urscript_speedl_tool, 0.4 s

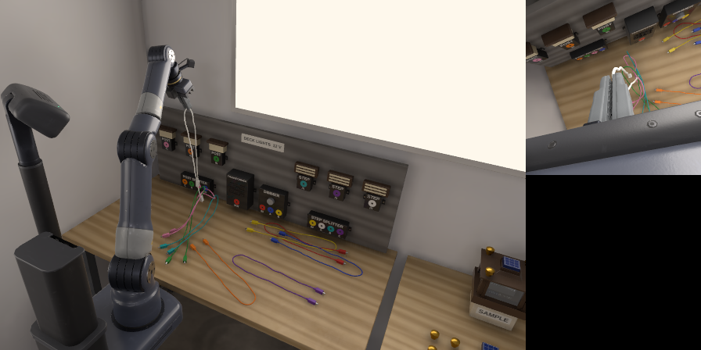R -259 500 1395, 26 87 42, 84 1 -54, 2. Base. Camera 1037, 2 49 87, 100 -4 0

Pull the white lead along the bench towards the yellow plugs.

speedl(in_tool([-0.020, -0.227, -0.015, 0.23, 0.30, -0.35]), a=5)
rq_move(255)
set_base([0.000, 0.000, 0.000])
